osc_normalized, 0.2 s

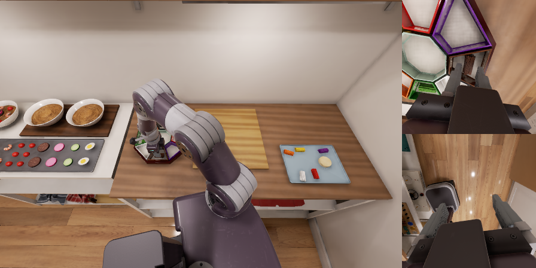R 379 -445 253, 0 0 -100, 0 -100 0, 94. L -175 524 60, 0 1 -100, -21 -98 -1, 31. Base. Head 78 56. Camera -46 70 843, 12 55 -83, 98 -21 0

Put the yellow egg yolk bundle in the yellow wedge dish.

[0.000, 0.000, 0.000, 0.000, 0.000, 0.000, -1.00, 0.117, -0.019, 0.046, 0.000, 0.000, 0.000, 0.36, 0.000, 0.000, 0.000, 0.000, 0.000]
